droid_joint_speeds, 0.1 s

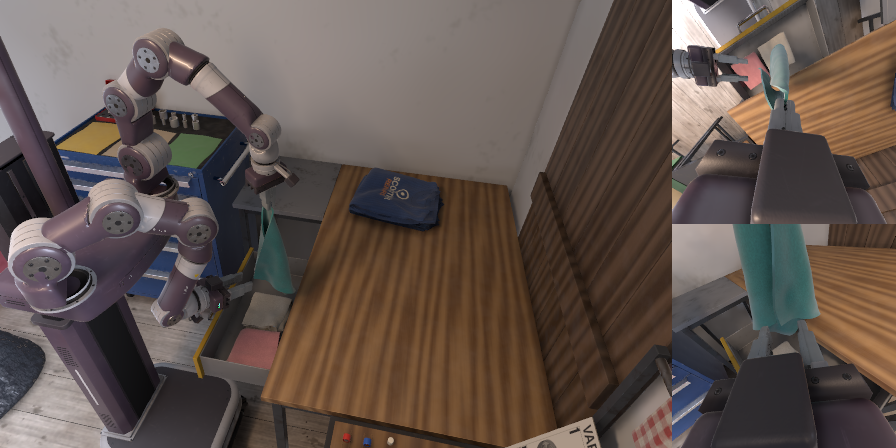R joints -37 68 40 103 -17 -106 -9, 330 95 950, 57 79 -23, 81 -59 -1, 38. L joints -6 1 31 98 -7 54 152, 395 180 1182, -6 11 -99, 62 78 5, 3. Torso joints 852. Base. Camera 720 -683 1865, -12 76 -64, 98 19 3

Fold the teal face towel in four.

[0.01, 0.00, -0.02, -0.02, -0.01, 0.04, 0.01, 0.59, 0.00, 0.00, 0.00, 0.00, 0.00, 0.00, 0.00, 0.98, 0.000, 0.000, 0.000, 0.00]
